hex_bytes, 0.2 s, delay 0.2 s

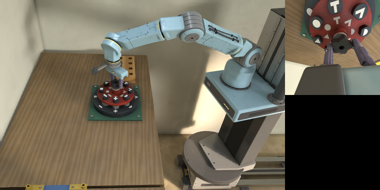R -86 751 969, 0 100 0, 74 0 -68, 46. Camera 880, 5 65 76, 100 -7 0

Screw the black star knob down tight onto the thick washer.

8257F88017EA7F59BA7E1
